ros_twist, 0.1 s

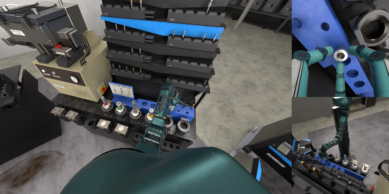R 329 -449 155, 0 0 -100, 33 94 0, 36, tips 0 -26 152, 23 13 152, -22 13 152. Base. Head -35 52. Camera 92 -43 835, 50 -35 -79, -57 -82 0

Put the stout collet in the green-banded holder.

twist: {linear: {x: -0.003, y: 0.002, z: -0.001}, angular: {x: 0.00, y: 0.00, z: 0.00}}
gripper: {position: 0.028}
thumb: {thumb_x: 0.000, thumb_y: 0.024, thumb_z: -0.001}
index: {index_x: 0.000, index_y: 0.000, index_z: 0.000}
middle: {middle_x: 0.014, middle_y: -0.014, middle_z: -0.001}
cmd_vel: {linear: {x: 0.000, y: 0.000}, angular: {z: 0.00}}
head: {pan: 0.00, tilt: 0.00}
